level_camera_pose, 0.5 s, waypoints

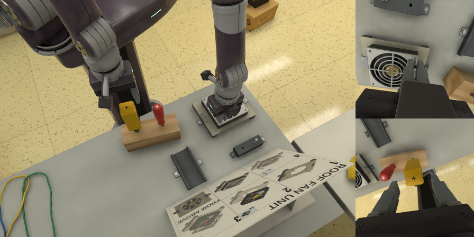R -172 559 352, 0 100 -1, -97 0 -25, 64. L 108 723 383, 0 100 -1, -89 -1 -45, 8. Base. Camera 821, -4 88 46, 100 5 0
R457640338500600499403500475064 L527681346500600499411499455008 B500500500

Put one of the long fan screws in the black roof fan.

L527684346500600499411499455000
